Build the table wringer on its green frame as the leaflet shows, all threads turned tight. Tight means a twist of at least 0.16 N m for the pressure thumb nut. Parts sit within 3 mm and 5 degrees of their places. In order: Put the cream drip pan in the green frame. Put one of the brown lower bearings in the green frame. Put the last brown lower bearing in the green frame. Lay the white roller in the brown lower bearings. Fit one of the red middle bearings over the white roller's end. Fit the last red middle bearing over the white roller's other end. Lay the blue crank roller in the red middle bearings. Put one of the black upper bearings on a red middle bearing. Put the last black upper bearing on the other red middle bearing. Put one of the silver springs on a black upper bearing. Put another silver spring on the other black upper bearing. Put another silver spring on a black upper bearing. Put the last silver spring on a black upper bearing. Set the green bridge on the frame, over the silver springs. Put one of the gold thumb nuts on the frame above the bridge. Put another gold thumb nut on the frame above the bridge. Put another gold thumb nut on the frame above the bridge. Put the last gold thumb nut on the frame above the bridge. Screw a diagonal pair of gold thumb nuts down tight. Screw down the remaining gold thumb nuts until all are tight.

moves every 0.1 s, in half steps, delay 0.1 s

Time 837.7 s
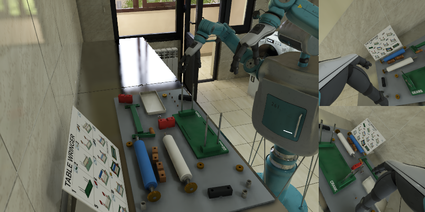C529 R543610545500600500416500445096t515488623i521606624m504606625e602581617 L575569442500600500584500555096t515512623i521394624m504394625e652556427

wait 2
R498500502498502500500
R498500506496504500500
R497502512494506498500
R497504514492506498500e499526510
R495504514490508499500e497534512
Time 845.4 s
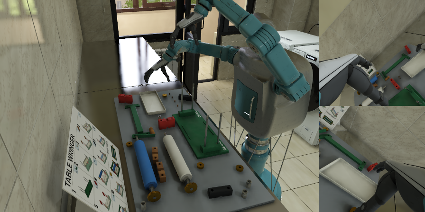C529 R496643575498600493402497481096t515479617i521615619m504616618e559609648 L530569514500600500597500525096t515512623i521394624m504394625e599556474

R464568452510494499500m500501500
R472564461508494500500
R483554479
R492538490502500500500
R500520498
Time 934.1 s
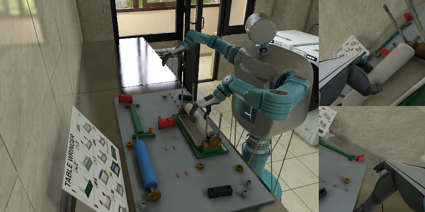C529 R524631610489596475401488496096t515479618i521615619m505615620e601611674 L547653488480598493595521523041t516482625i520426625m504425625e601599427

L500508502
L502508500
L502504500
L502500500
hold
hold
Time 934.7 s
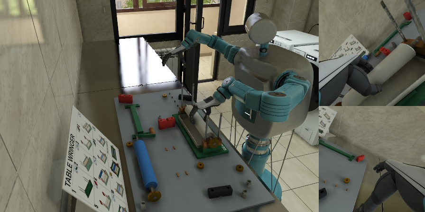C529 R524631610489596475401488496096t515479618i521615619m505615620e601611674 L547655488480598493595521523041t515482624i521425625m504425625e600601427

L500494500
hold
L500496500
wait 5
L500500500t501470492i499519495m501511496
Lt500487498i500508499m500505499
Lt500501500i500499500m500499500
Lt500501500
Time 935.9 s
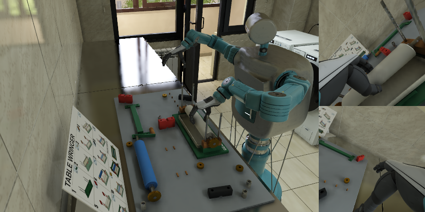C529 R524631610489596475401488496096t515479618i521615619m505615620e601611674 L547655488480598493595521524042t515483625i521425625m505425625e600601427

Lt500501500i500498500m500498500
Lt500501500i500498500m500498500
Lt500504500i500496500m500496500
Lt500509499i500492500m500492500
Lt500506500i500494500m500494500
Lt500502500i500497500m500497500
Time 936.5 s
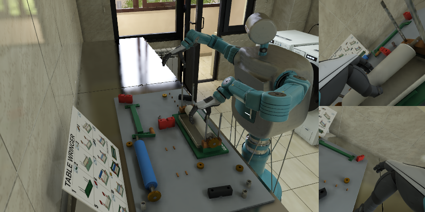C529 R524631610489596475401488496096t515479618i521615619m505615620e601611674 L547655488480598493595521523054t515489625i521419626m504419626e600601427

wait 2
Ri500499500
Rt500502501i500498501m500499501
Rt500504503i500495503m500496503
Rt500509504i500492504m500494504
Rt500508504i500493504m500493504
Rt500505502
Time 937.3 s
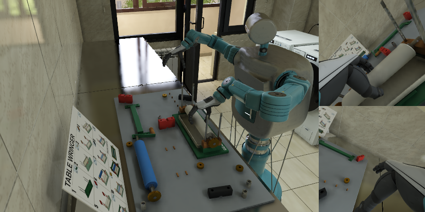C529 R524631610489596475401488496096t515483621i521610622m505612622e601611674 L547655488480598493595521523060t515491625i521416626m504416626e600601427

hold
hold
hold
R479504489t500501500i500499500m499498500 L504482502
R457508478 L508462504
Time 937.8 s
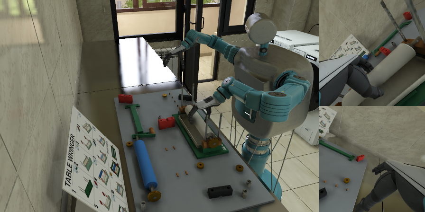C529 R524631610489596475401488496096t515488623i521606624m505607625e601611674 L547655488480598493595521523059t515491625i521416626m504416626e600601427

R434514465496504498500 L510438503
R418518458492508496500 L512420503
R408518455490508497500 L508406502504498500500e522444503
R403518453490510497500 L504402498506494500500
R403520451488510497500 L507406480508494500500
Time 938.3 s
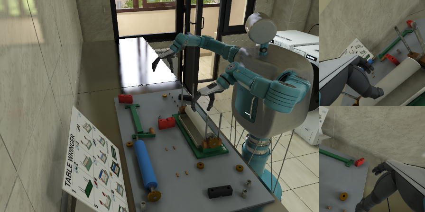C529 R504634600491595470400491501096t515489623i521605624m504605625e584609668 L549635489480598495595521525059t515491625i521416626m504416626e604591427

R401522451488510497500 L514420459510494499500
R401520451490510497500 L521438433512494499500
R403518451490510499500e431500433 L526456417512494499500
R403518451488510499500e436500429 L529472406510492499500
R401518451488510499500e440504421 L531482402510492501500
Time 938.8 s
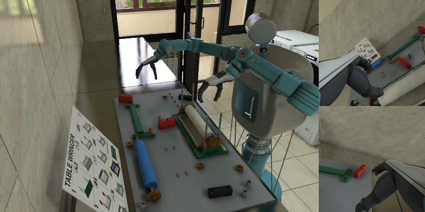C529 R478640587492592461401496510096t515489623i521605624m504605625e564609652 L554618474480598503593518532059t515491625i521416626m504416626e620589418

R401522451488510499500e441508411 L533488402510494501500
R405526453490510501500 L533494402512494501500
R412534456490510501500 L531494400512492499500
R424538464490508501500 L531492402510492499500
R451540476494506500500 L530490410508494502500
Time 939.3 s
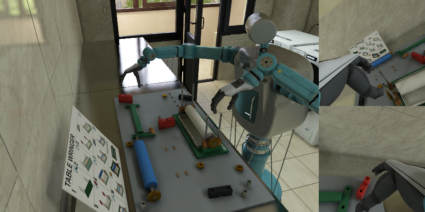C529 R454647574491588453402500519096t515489623i521605624m504605625e549611628 L562615448479597512591514540059t515491625i521416626m504416626e645600409

R475536489 L528492420508494502500
R490522499 L521494439
L512496459
L505498480
hold
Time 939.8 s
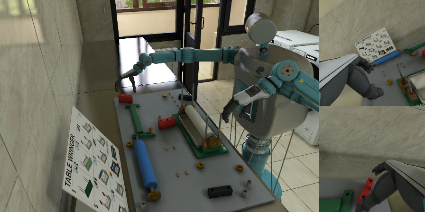C529 R449653572490587451402500520096t515489623i521605624m504605625e546615618 L568613431478596516589513543059t515491625i521416626m504416626e659606409

hold
hold
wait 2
R500516500
R498532500
R498540498
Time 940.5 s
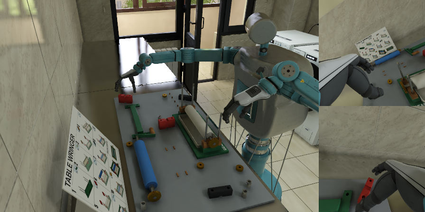C529 R449654572489587452402500521096t515489623i521605624m504605625e546616618 L568613431478596516589513543059t515491625i521416626m504416626e659606409

R498540498498500500500
R498536498
R498528500
R500516500
R500506500
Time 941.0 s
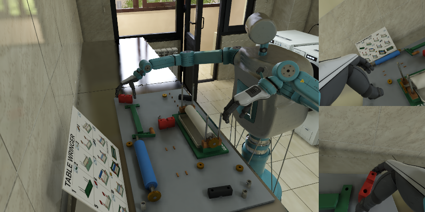C529 R448664572490586451402500521096t515489623i521605624m504605625e546621616 L568613431478596516589513543059t515491625i521416626m504416626e659606409

hold
Rt500508501i500493501m500496500
Rt500513501i500488501m500491500
Rt500515501i501486501m500487501
Rt500507500i501496500m500487500
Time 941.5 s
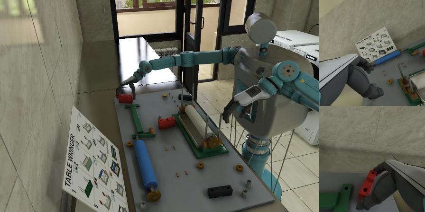C529 R448665572490586451402500521088t515496624i521598625m504601625e546621616 L568613431478596516589513543059t515491625i521416626m504416626e659606409

R500500500500498500500t500507501i500496501m500499500
Rt500521500i499487501m500497500
Rt501535498i499478501m501492500
Rt502537497i499475500m501489500
Rt502538496i499473500m500487500
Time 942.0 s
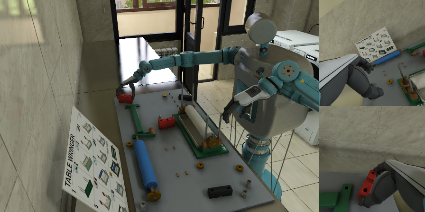C529 R448665572490586451402500520078t515502624i521595625m504595625e546621616 L568613431478596516589513543059t515491625i521416626m504416626e659606409

Ri499473499
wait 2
R504478498
R512456495
R533436486500494500500e506464544 L502500500
R555432477500490500500
R572436468500486500500
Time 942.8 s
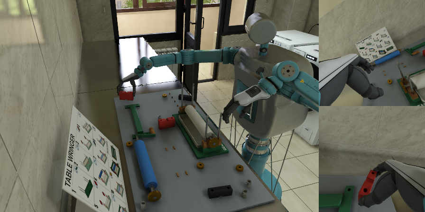C529 R451657570491586451402500518078t515502625i521594625m504595625e546617620 L568613431478596516589513543059t515491625i521416626m504416626e659607409

R584442464500486498500
R590448461500486498500
R592452461500486500500
R590454461500484500500e516476531
R590454461500484498500e515474527
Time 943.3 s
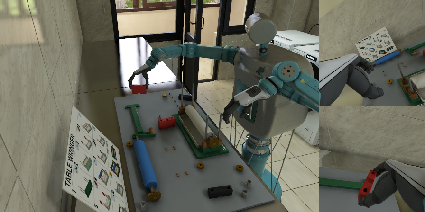C529 R473642561496587450400499507078t515502625i521594625m504595625e551611634 L568613431478596516589513543059t515491625i521416626m504416626e659607409

R592452459498486498500
R592454459498486498500
R590452459500484500500
R592454459500484500500
R592454459500486498500
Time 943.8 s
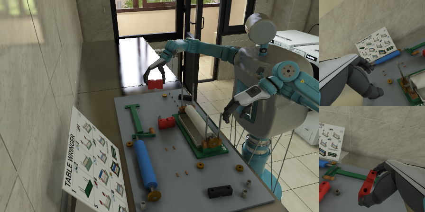C529 R497630550503587450400500494078t515502625i521594625m504595625e555605640 L568613431478596516589513543059t515491625i521416626m504416626e659607409

R590454461500486498500e502472496
R590452459500486500500e499466488
R588454461500486500500e497470484
R584458464500486498500t503538495e497470484
R576462466500488498500
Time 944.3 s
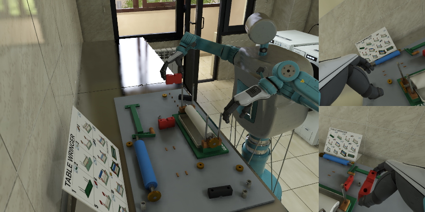C529 R522618540509587451402499481078t515502625i521594625m504595625e555598638 L568613431478596516589513543059t515491625i521416626m504416626e659607409

R559472475500492500500
R539480482
R520490491
hold
hold
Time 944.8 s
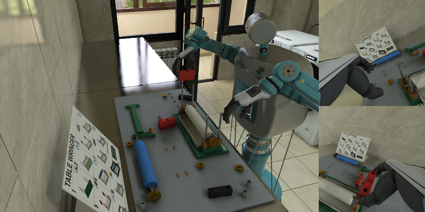C529 R535612534512587451403500476078t515502624i521594625m504595625e554593634 L568613431478596516589513543059t515491625i521416626m504416626e659607409

hold
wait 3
R500498498
R502500494
R503500490
R503500488502500500500
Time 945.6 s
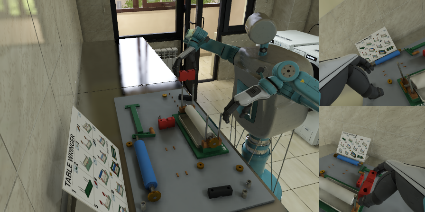C529 R536612533512587451403500476078t515502624i520594625m504595625e554592633 L568613431478596516589513543059t515491625i521416626m504416626e659607409

R501500488
R503500488
R503500488
R501500490
R501500490
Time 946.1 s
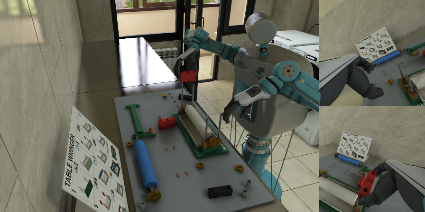C529 R536612530512587452403500476078t515502624i520594625m504595625e552592630 L568613431478596516589513543059t515491625i521416626m504416626e659607409

R503502488
R503502488502500498500
R503500488
R503500490
R502504494
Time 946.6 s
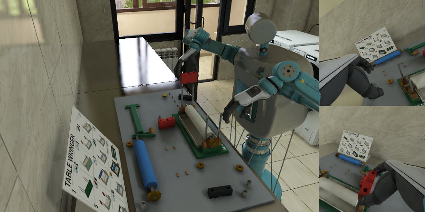C529 R537612527513587453403501475078t515502624i520594625m504595625e551591627 L568613431478596516589513543059t515491625i521416626m504416626e659607409

R500510498
R500512500
R500510502
R500510500
R500512500
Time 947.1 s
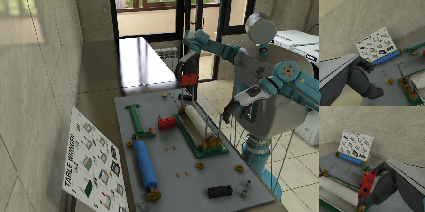C529 R537615526513587453403501475078t515502624i521594625m504595625e551592626 L568613431478596516589513543059t515491625i521416626m504416626e659607409

R500514500
R500500500500500500500
hold
hold
R500500500
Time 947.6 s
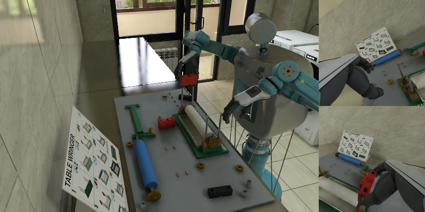C529 R537615526512587453403500476078t516502624i521594625m504595625e551592626 L568613431478596516589513544059t515491625i521416626m504416626e659607409

hold
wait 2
R500500500502498498500
R500500502502492498500
R500500502502496498500
R500500500500508500500
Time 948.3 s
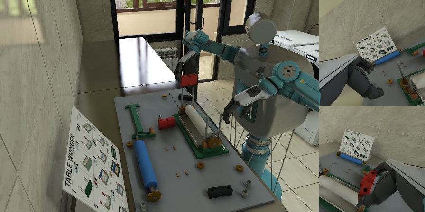C529 R537615526514587454404501473078t516502624i521595625m504595626e551593627 L568613431478596516589513543059t515491625i521416626m504416626e659607409

R502502496500508500500
R502502496500496500500
R502502500
R504500504500504500500
R504500504500508500500
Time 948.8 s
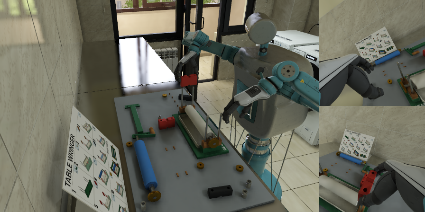C529 R537615526513588454403501474078t516502624i521595625m504595626e551593626 L568613431478596516589513543059t515491625i521416626m504416626e659607409

R502500500500500500500
R500504500
R500508500
R500512500
R502512500
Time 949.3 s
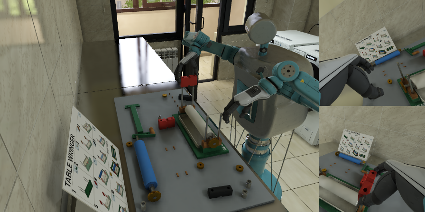C529 R537617526513588453403501475078t516502624i521595625m504595626e550593626 L568613431478596516589513543059t515491625i521416626m504416626e659607409

R502510502
R500510502
R500512500t501537496m501487499
R500510500
R500510500502500498500
